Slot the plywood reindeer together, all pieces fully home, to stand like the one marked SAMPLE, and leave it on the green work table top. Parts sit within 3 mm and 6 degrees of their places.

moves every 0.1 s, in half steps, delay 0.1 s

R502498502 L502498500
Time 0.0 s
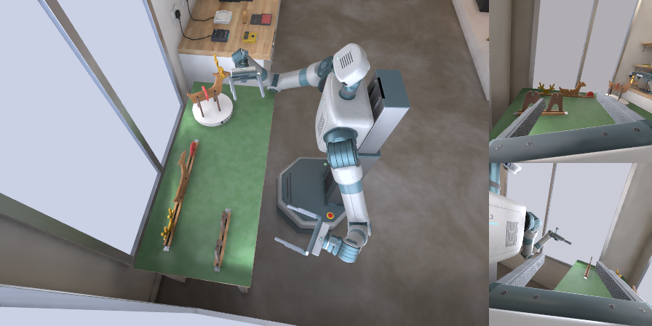C561 R495753485519507402402491480127e534813569 L528774337410507543538466586128e627832350

R502496502 L502496500
R502488502e500490500 L502488502e500490500
R502478500e500478500 L502476502e500478500
R502464500e500466498 L502464502e500464502
R502454500e500456500 L502454500e498456500
R502442502e496446500 L502442500e498448496
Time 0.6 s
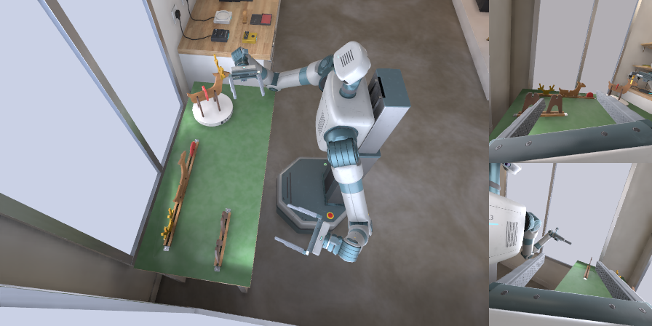C561 R495749485519507402402491480127e534808569 L528770337410507543538466586128e627827349

R502436502e494440500 L502436500e498442492
R502436502e496440500 L502434502e500442492
R502442500e498444500 L502440502e500444498
R502442500e498444500 L502442502e500446498
R504446500e500448500 L502446500e500448500
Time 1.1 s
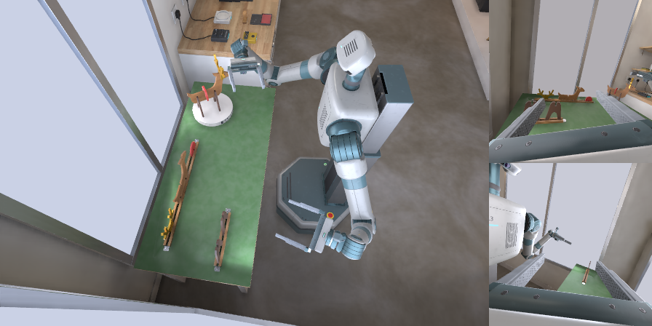C561 R495736485519507402402491480127e533796570 L527757337410507543538466586128e627815348

R504444502e498448500 L502446500e500448500
R504448502e500450500 L504448500e500450502
R502446502e498448500 L504446502e500448500
R502448500e500450500 L502448502e498450500
R502450500e500450498 L502448502e498450502
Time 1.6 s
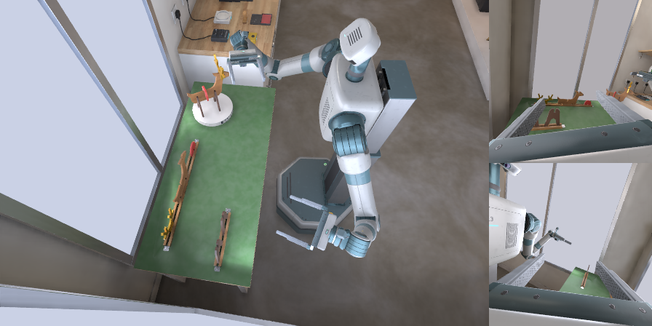C561 R495725485519507402402491480127e533784570 L528746337410507543538466586128e627804348

R502448502e500450498 L502448502e498450502
R502446502e500448500 L502446500e500448500
R502446502e500448500 L502446500e500448500
R502446500e500448500 L502446500e500448500
R502446500e500448500 L502446502e498448500
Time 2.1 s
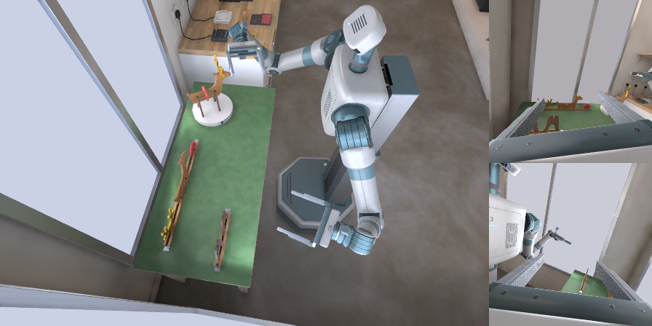C561 R495714485519507402402491480127e533773570 L527735337410507543538466586128e627792348

R502446502e500448500 L502446502e498448500
R502446502e500448500 L502444502e500448500
R504448502e500448500 L504446502e500448500
R504448502e500450500 L504448502e500450500
R504452500e502452498 L504454500e498452504
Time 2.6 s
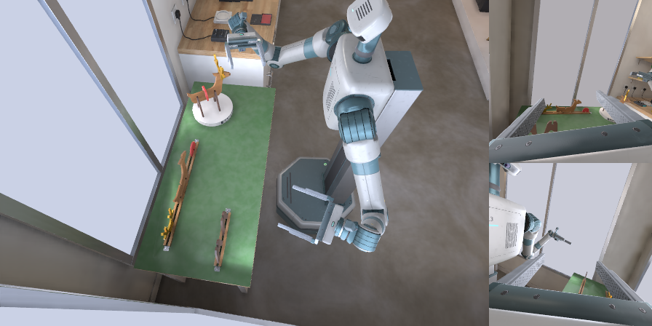C561 R495702485519507402402491480127e533762570 L528723337410507543538466586128e627781348

R502460502e506458498 L502462500e498456510
R502474500e506470498 L502472500e498468510
hold
L502494502
R502496502
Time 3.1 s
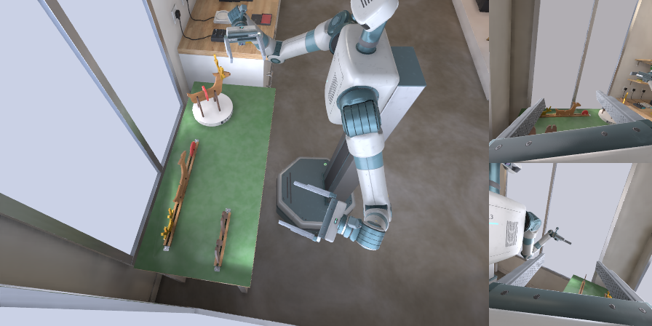C561 R495696485519507402402491480127e534756569 L528717337410507543538466586128e627775350

hold
hold
hold
B500501501
B502504508
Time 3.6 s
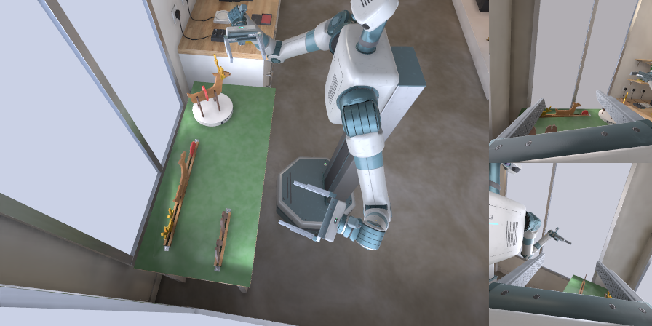C561 R495696485519507402402491480127e534756569 L528717337410507543538466586128e627775350

B506510521
B511518536
B514526549
B517532560
B519536569
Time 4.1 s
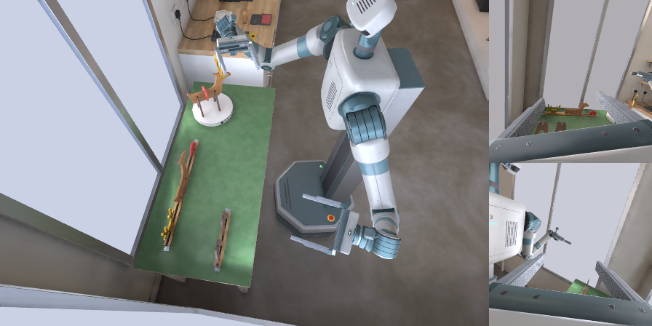C561 R486696460532507406406491467127e513756548 L539717317405507530526467591128e636775343

B520539576
B520540579
B520540579
B520539575
B519536569
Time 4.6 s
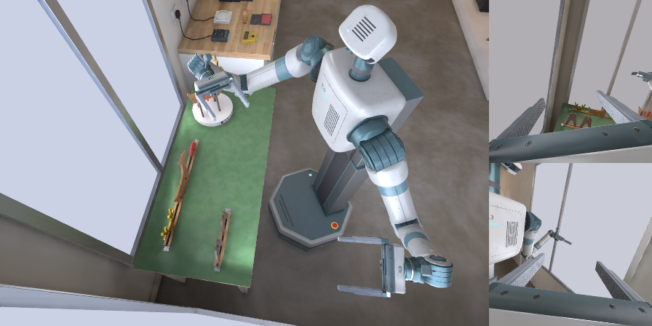C561 R480696405557507418418491443127e483756498 L569717282400507503501466594128e656775334

B516531561
B513525550
B510518536
B506510521
hold
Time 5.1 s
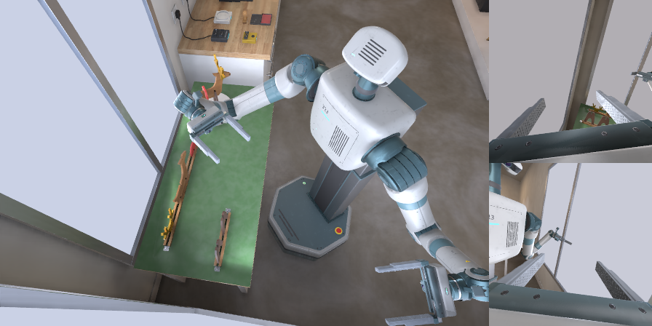C561 R484696373569507428428491431127e471756466 L592718265401507488486466593128e669775331

hold
hold
hold
hold
hold
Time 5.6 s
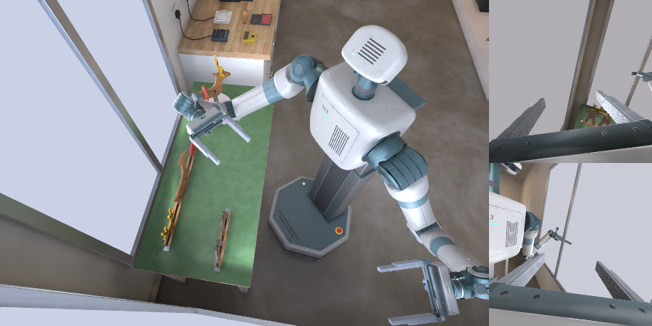C561 R484696374569507428428491431127e471756465 L592717267401507487486466593128e669775331

hold
hold
R500508502500500500468
R498524496500500500460
R493550486504502500460
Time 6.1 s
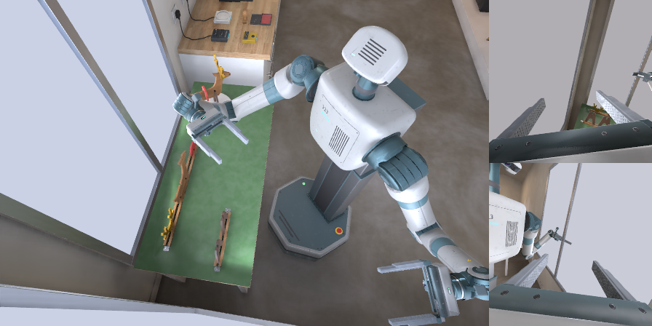C561 R484698373569507428428491431087e472757465 L592717266401507487486466593128e669775331

R489576478508506502460
R483606471516516505462
R476632465526526509500
R472648461538534510500
R470654461547540512500e522512545
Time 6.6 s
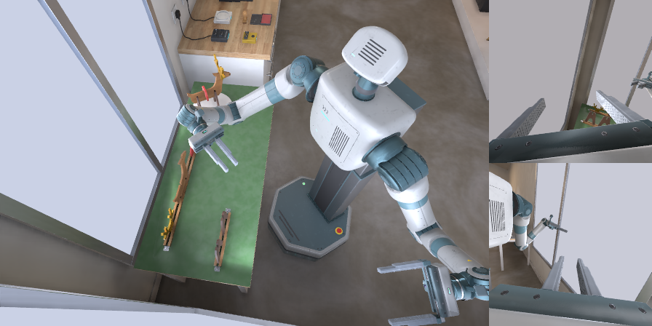C561 R479721366559520422420498439032e478762471 L591717266401507487486466593128e669775331

R468654463551544514500e518508537
R468654465553548514500e515508525
R467652467553548516500e510506510
R469652469555548514500e508510494
R467650471553548514500e507512474
